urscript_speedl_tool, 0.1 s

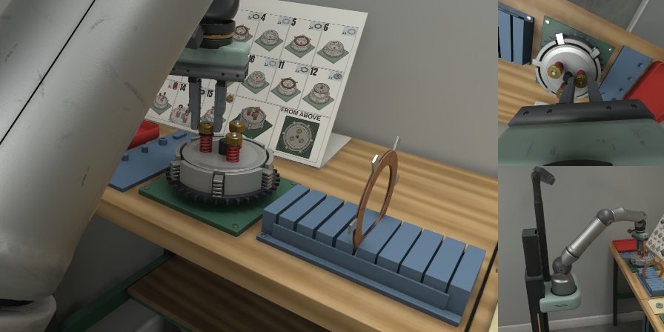R -45 262 701, 0 100 0, -99 0 13, 23. Camera 372, 3 43 90, 100 -7 0

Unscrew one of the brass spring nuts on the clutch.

speedl(in_tool([0.000, 0.000, 0.000, -0.01, 0.00, -0.04]), a=5)
rq_move(166)
